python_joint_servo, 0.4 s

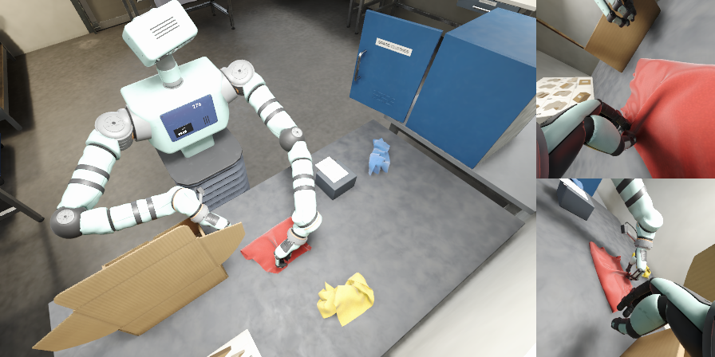R joints 68 59 -82 127 48 -64 86, 420 -89 83, 8 5 -100, 83 55 9, 12, tips 13 27 105, 18 52 106, 3 51 105. L joints 69 21 -60 43 118 -64 -58, 601 37 18, 18 0 -98, 1 100 0, 0, tips 13 -36 103, 17 -48 104, 4 -49 104. Torso joints 295. Base. Camera 884 -138 925, -54 28 -79, 54 84 -7
right.servo_j([1.190, 1.026, -1.431, 2.221, 0.835, -1.124, 1.499])
right.gripper.move(0.012)
right.move_thumb(0.013, 0.027, 0.105)
right.move_index(0.018, 0.052, 0.106)
right.move_middle(0.003, 0.051, 0.105)
left.servo_j([1.201, 0.372, -1.054, 0.752, 2.051, -1.121, -1.005])
left.gripper.move(0.000)
left.move_thumb(0.013, -0.036, 0.103)
left.move_index(0.017, -0.048, 0.104)
left.move_middle(0.004, -0.049, 0.104)
torso.move(0.295)
base.move(0.000, 0.000, 0.000)

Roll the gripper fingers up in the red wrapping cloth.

left.servo_j([1.198, 0.363, -1.050, 0.734, 2.049, -1.118, -1.020])
left.move_thumb(0.014, -0.045, 0.099)
left.move_index(0.017, -0.040, 0.101)
left.move_middle(0.004, -0.046, 0.103)
